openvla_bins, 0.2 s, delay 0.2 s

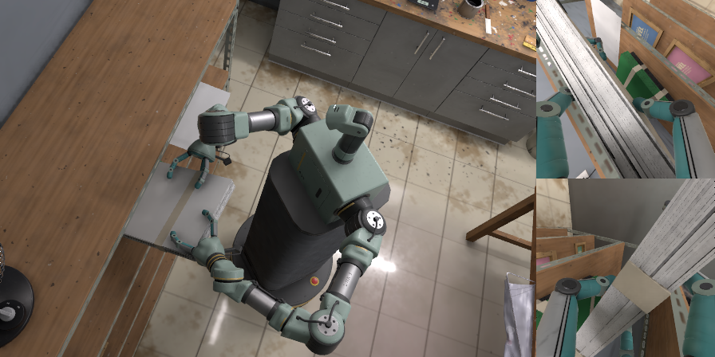R -259 14 1497, -37 92 -13, -29 -25 -92, 87, tips 0 -21 141, 54 40 145, -56 34 147. L -223 162 1383, -50 -45 74, 26 74 62, 85, tips 0 19 140, 53 -41 146, -57 -33 146. Camera 2428, 15 -42 -89

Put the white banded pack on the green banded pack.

107 121 141 136 116 141 129 128 128 128 128 128 128 128 128 128 103 126 148 136 117 140 127 128 128 128 128 128 128 128 128 128
